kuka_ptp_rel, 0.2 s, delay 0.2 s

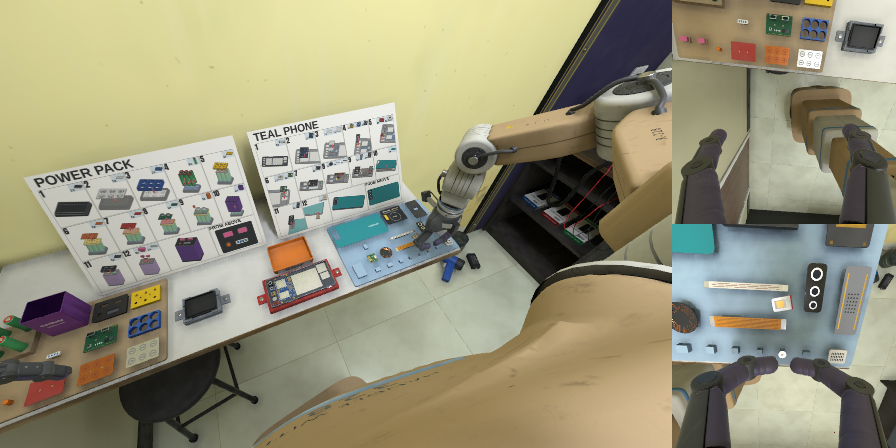R joints 91 67 -125 97 -55 -4 -143, 312 -475 30, 0 0 -100, -14 -99 0, 11, tips 0 -14 130, 0 14 131. L joints 132 43 -129 124 -67 19 -105, 329 307 236, 0 0 -100, 0 -100 0, 126, tips 0 75 146, 0 -74 147. Torso joints 553. Base. Head -30 50. Camera 84 -40 619, 55 -33 -77, -51 -86 0

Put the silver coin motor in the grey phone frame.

R: PTP_REL {A1 -0.01, A2 -0.12, A3 0.10, A4 0.30, A5 -0.11, A6 -0.17, A7 0.38}
R: GRIP(11.1)
